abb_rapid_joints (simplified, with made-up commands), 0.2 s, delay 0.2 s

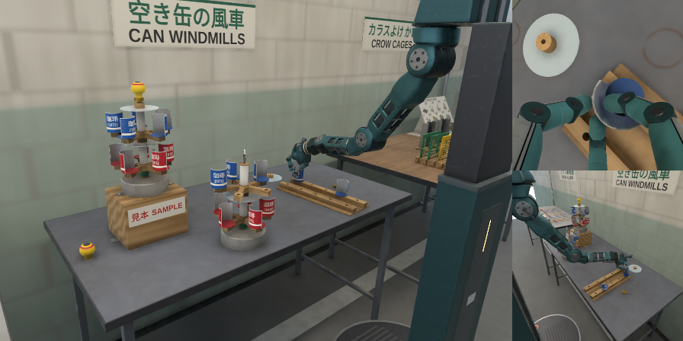R joints 6 28 52 47 -19 113, 694 -45 78, 49 -10 -87, -83 -34 -43, 15, tips 0 -15 153, 14 8 152, -14 8 152. Torso joints 716. Base. Camera -562 1093 643, 77 -56 -32, -58 -81 2
MoveAbsJ [5.9,28.3,51.5,46.6,-18.7,113.5], v10, fine, tool0;
g_MoveTo 15.1;
Set_thumb [0.0,-15.5,152.5];
Set_index [14.1,8.1,152.1];
Set_middle [-13.6,7.9,152.3];
Set_torso [716.5];
Set_base [0.0,0.0,0.0];

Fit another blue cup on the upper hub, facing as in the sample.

MoveAbsJ [5.9,28.3,51.6,46.6,-18.7,113.5], v10, fine, tool0;
g_MoveTo 2.5;
Set_thumb [0.0,-7.1,152.6];
Set_index [8.0,4.9,152.3];
Set_middle [-7.6,4.7,152.5];
Set_base [0.2,0.0,0.0];
